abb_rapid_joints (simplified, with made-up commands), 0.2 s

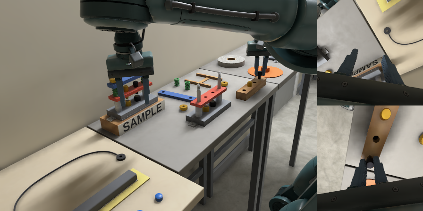R joints 99 72 -122 126 -102 70 -64, 337 -298 58, 1 0 -100, 87 49 1, 16. L joints 116 58 -123 110 -81 76 1, 430 289 152, 0 0 -100, 71 71 0, 51. Torso joints 441. Base. Camera -59 717 456, 61 -65 -45, -75 -66 -7
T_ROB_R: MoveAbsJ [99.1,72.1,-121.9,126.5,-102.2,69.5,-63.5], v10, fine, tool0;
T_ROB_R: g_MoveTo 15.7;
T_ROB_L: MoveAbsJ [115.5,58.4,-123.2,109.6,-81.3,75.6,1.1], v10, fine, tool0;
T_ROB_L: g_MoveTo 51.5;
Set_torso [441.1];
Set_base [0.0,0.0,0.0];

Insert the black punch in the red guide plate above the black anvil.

T_ROB_R: MoveAbsJ [103.4,72.1,-117.9,128.7,-96.5,75.5,-63.0], v300, fine, tool0;
T_ROB_R: g_MoveTo 0.2;
T_ROB_L: MoveAbsJ [115.5,58.4,-123.2,109.5,-81.3,75.6,1.0], v10, fine, tool0;
